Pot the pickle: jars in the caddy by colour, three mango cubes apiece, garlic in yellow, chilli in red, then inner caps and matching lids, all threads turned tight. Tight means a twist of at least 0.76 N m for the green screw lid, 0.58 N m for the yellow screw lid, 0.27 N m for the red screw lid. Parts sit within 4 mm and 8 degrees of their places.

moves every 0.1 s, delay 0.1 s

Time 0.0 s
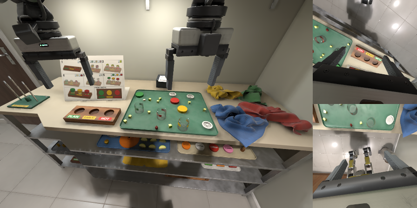C537 R525534317500600500598500518110e592491293 L435539327500600500402500482110e400494265 E490537

hold
B500500496
B500500487
B500500474
R501500500 B500500461
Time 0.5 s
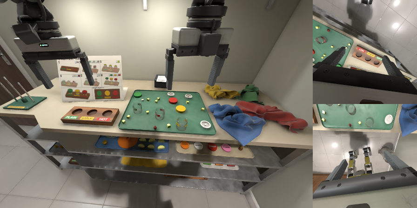C537 R525534317500600500598500518110e591491294 L435539327500600500402500482110e400494264 E490537

L502500501 B500500449
R501500500 B500500440
R501500500 B500500432
B500500427
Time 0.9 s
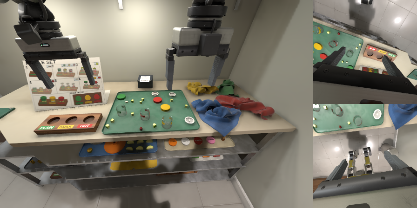C537 R525534317500600500598500518110e590492295 L436539328500600500402500482110e400494263 E490537

B500500424
B500500423
B500500425
B500500430
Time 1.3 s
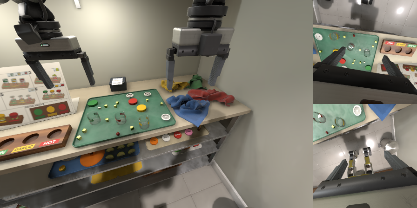C537 R525534317500600500598500518110e590492295 L436539328500600500402500482110e399494262 E490537

B500500437
B500500445
B500500456
B500500468
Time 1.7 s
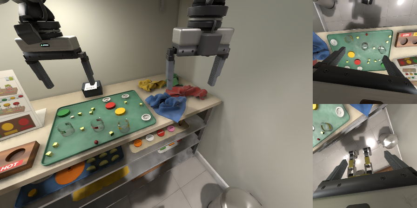C537 R525534317500600500598500518110e591492294 L436539328500600500402500482110e400494264 E490537

L499500499 B500500481
R499500500 B501500490
L498500499 B504500486
L500500500 B510500471
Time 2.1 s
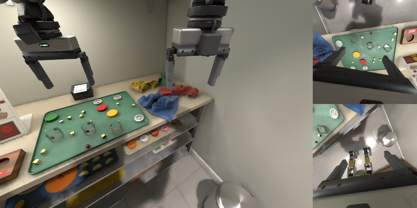C537 R525534317500600500598500518110e592492293 L435538327500600500402500482110e400494265 E490537

B517499454
B521499442
R501501501 L501501502 B523499436
B522499438
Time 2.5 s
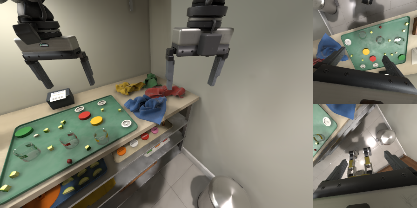C537 R525534317500600500598500518110e590492294 L436539327500600500402500482110e400494261 E490537

B518499447
B513499461
B507500479
R499499499 L499499499
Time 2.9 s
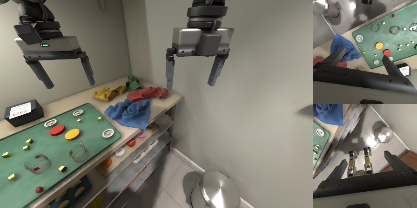C537 R525534317500600500598500518110e591492293 L436539327500600500402500482110e400494264 E490537

L498499499
hold
L500500500
hold
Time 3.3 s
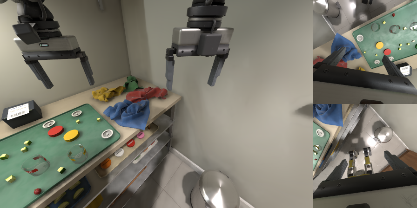C537 R525534317500600500598500518110e592492293 L435538327500600500402500482110e400495265 E490537

hold
hold
E508501
E529502
E560504
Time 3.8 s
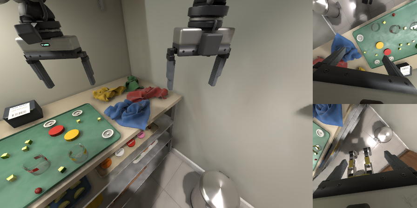C537 R527534317500600500599500517110e593492291 L437538328500600500401500483110e401494267 E490537

E593506
E622508
E642509
E652510
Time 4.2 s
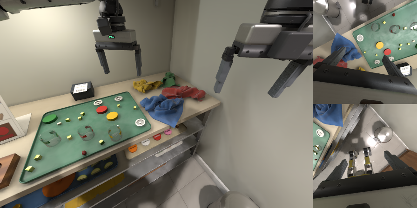C539 R559533301500600500597500477110e610491252 L481538346500600500403500523110e424494303 E513539

E650509
E638509
E615507
E584505
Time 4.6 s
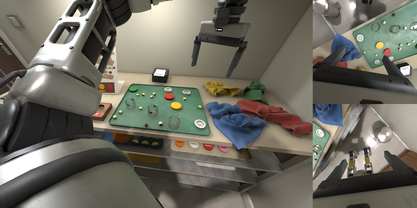C541 R591532254500600500565500424110e603490184 L554537337500600500435500576110e483493336 E549541

E549503
hold
hold
hold
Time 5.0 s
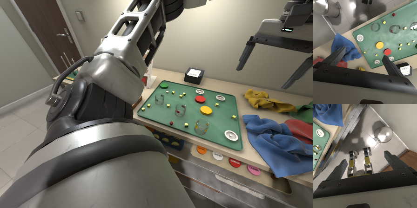C542 R594532234500600500547500412110e590490163 L577537323500600500453500588110e507493337 E562542

hold
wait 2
L495498504500496500466
L487497509500490500500
L476503516500481500500
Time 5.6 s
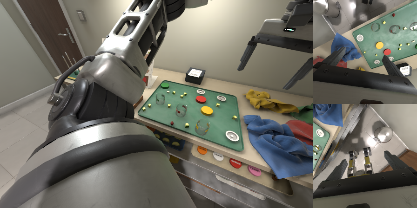C542 R594532233500600500546500411110e590490162 L577536323500600500452500588098e507493338 E563542

L467510523500474500500
L464516526500470500500
L465518525500468500500e462510514
L467520523500467500500e464511511
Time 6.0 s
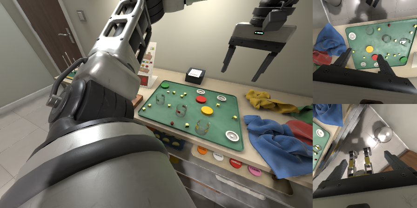C542 R594532233500600500546500411110e590490162 L564540331500600500425500566076e494496344 E563542

L468521522500467500500e466514510
L469523521500468501500e468517509
L470524521500468501500e469519508
L471527520500468500500e469520506
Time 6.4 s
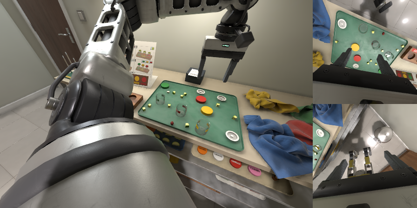C542 R594532233500600500546500411110e590490162 L550549341500600500403500523076e479501348 E563542

L472531519500468500500e470527506
L474535518500469500500e474531505
L478537516500471500500e478529503
L486532510500478500500e486523502
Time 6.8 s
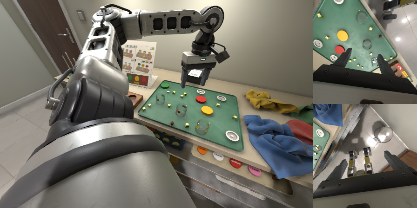C542 R594532233500600500546500411110e590490162 L538562349500600500403500476076e466513351 E563542

L493523504500486500500
L498512501500493501500
L500504500
L500500500500500500500
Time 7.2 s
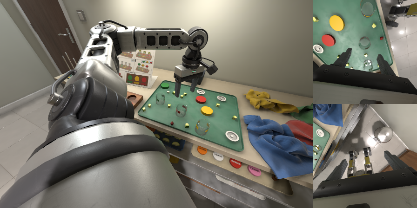C542 R594532233500600500546500411110e590490162 L534573352500600500411500454076e462519352 E563542

hold
L500500500
hold
hold
L500506500
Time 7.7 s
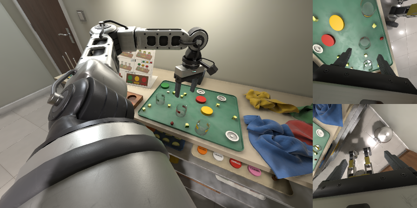C542 R594532233500600500546500411110e590490162 L534573352500600500411500453076e462519352 E563542

L500514500
L500526501
L501536501
L501539501
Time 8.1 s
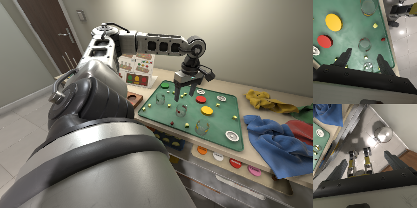C542 R594532233500600500546500411110e590490162 L534581352500600500411500454076e462521352 E563542

L501537500
L501533500e504510502
L500528500e503512502
L500522500
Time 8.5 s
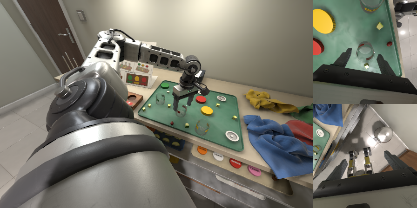C542 R594532233500600500546500411110e590490162 L535596352500600500411500454076e465524353 E563542

L500515500
L500508500
hold
hold
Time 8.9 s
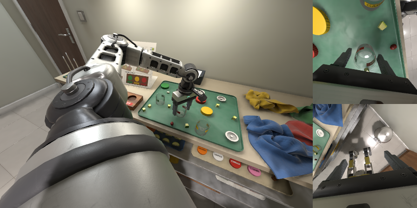C542 R594533233500600500546500411110e590490162 L535603352500600500411500453076e466527353 E563542

L500500500500500500470
hold
hold
hold
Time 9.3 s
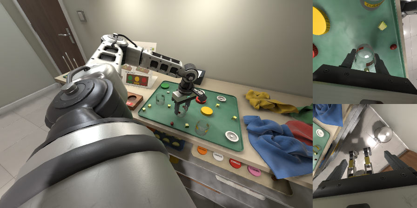C542 R594533233500600500546500411110e590490162 L535603352500600500411500453052e466527353 E563542

hold
L500500500500500500492
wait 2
L500491500
L499481501
L491468504500499500500
L479460508500498500500
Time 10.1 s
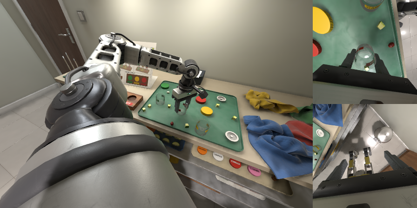C542 R594533233500600500546500411110e590490162 L534597352500600500411500453052e464527353 E563542

L463463515500497500500
L450473520500496500500
L442484523500496501500e452525477
L439492524500496501500e455529474
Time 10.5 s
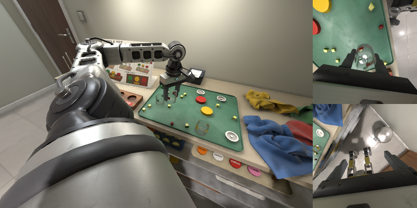C542 R594533233500600500546500411110e590490162 L517583359501600500414501449052e448530348 E563542

L438500524500495501500e461528472
L438504524500495501500e466524471
L439508525500496501500e469514471
L439511525500496501500e473505473
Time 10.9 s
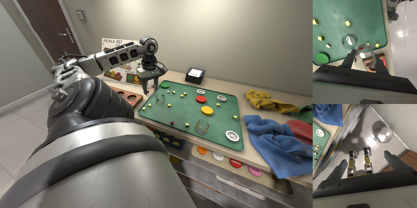C542 R594532233500600500546500411110e590490162 L491582369501600500417501444052e431541336 E563542

L442514523500496501500e477497476
L448516521500497501500
L464516515501498500500
L481514508
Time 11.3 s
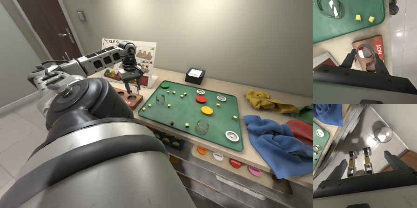C542 R594532233500600500546500411110e590490162 L468589379500600499420500440052e421542326 E563542

L493508503
L498502501500500501500
hold
hold
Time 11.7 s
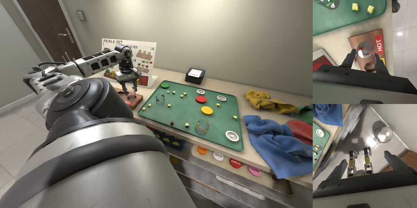C542 R594532233500600500546500411110e590490162 L465592380500600500421500439052e420542324 E563542

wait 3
L500505499
L500510498
L500513498
L500513499
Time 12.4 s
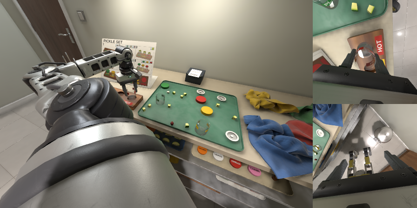C542 R594532233500600500546500411110e590490162 L465594379500600500421500439052e420542324 E563542

L500511500
L500509500
L500505500
hold
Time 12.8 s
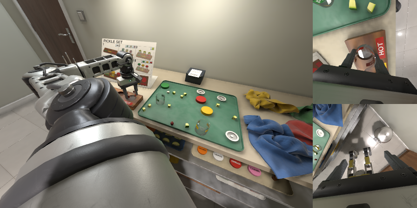C542 R594532233500600500546500411110e590490162 L465599379500600500421500439052e419542323 E563542

hold
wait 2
L500500500500499500516
hold
hold
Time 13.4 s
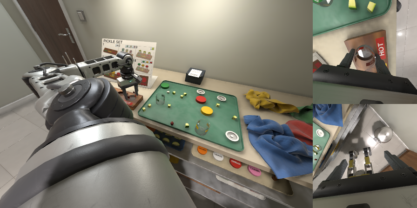C542 R594532233500600500546500411110e590490162 L465599379500600500421500439068e419542323 E563542

hold
L500496500e500504499
L500488500
L501477500
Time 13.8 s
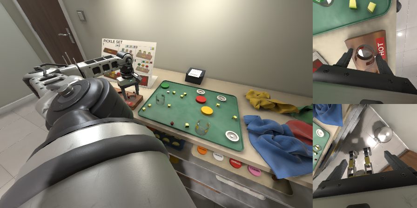C542 R594532233500600500546500411110e590490162 L465598379500600500421500439068e420543323 E563542

L503467499
L513461496
L529461492e510487515
L544467487499500500508e515483521
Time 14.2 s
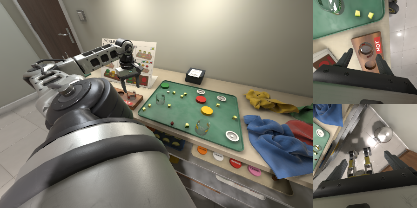C542 R594532233500600500546500411110e590490162 L469583378500600501421500438068e420541325 E563542

L553477481
L556485477
L557490475
L557495473
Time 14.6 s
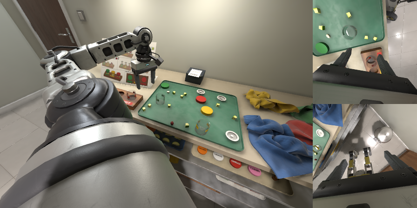C542 R594532233500600500546500411110e590490162 L491574370500600500421500438076e428534335 E563542

L556499470
L555502468
L554504467
L553506465
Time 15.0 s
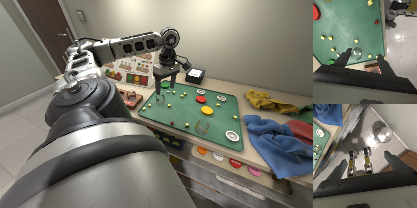C542 R594532233500600500546500411110e590490162 L515574357500600500421500439076e443530345 E563542

L551508463
L549510462e549491513
L548512460e551492510
L545515460e551495506
